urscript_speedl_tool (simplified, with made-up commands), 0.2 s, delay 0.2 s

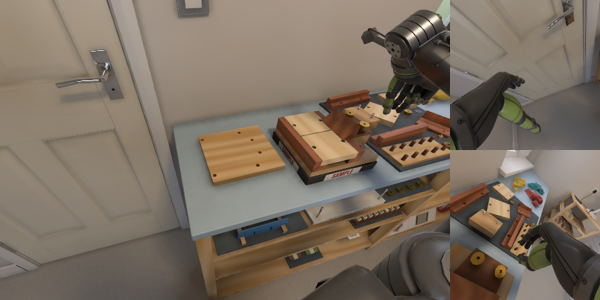R 453 296 479, 5 100 2, 94 -6 34, 19, tips 15 30 124, 23 64 125, 6 64 125, -10 40 66, -22 39 59. L -499 195 180, 0 100 0, 45 0 -89, 96, tips 15 12 123, 21 -106 124, 4 -106 125, -13 -107 122, -28 -104 102. Base. Camera 463, 0 69 73, 100 0 0

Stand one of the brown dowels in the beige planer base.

right: speedl(in_tool([-0.033, 0.088, 0.179, 0.00, -0.03, 0.34]), a=5)
right: rq_move(204)
right: set_thumb([0.000, 0.000, 0.000])
right: set_index([0.000, 0.000, 0.000])
right: set_middle([0.000, 0.000, 0.000])
right: set_ring([0.000, 0.000, 0.000])
right: set_little([0.000, 0.000, 0.000])
left: speedl(in_tool([0.000, 0.000, 0.000, 0.00, 0.00, 0.00]), a=5)
left: rq_move(0)
left: set_thumb([0.000, 0.000, 0.000])
left: set_index([0.000, 0.000, 0.000])
left: set_middle([0.000, 0.000, 0.000])
left: set_ring([0.000, 0.000, 0.000])
left: set_little([0.000, 0.000, 0.000])
set_base([0.000, 0.000, 0.00])
